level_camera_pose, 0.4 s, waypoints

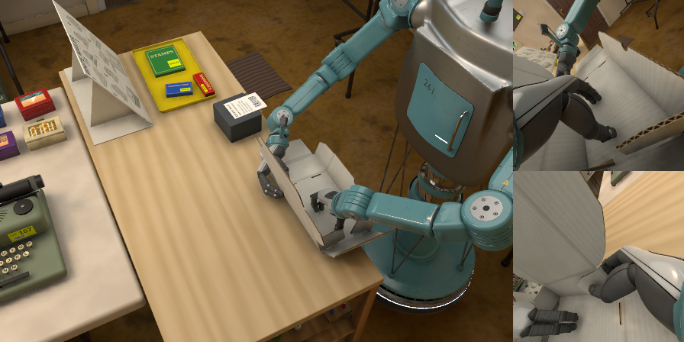R 69 1100 869, 50 20 -84, -84 37 -41, 7, tips 15 36 122, 21 56 124, 4 60 124. L 188 1122 791, -1 100 0, 51 0 -86, 65, tips 15 -7 124, 21 -86 125, 5 -88 125. Base. Camera 1899, 0 76 65, 100 1 0
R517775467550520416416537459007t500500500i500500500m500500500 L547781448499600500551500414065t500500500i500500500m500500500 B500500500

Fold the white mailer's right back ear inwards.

R517775468550520416416537459006t501499501i500499500m500498500 L548783448500600500551500414068t500502500i500498500m500499500
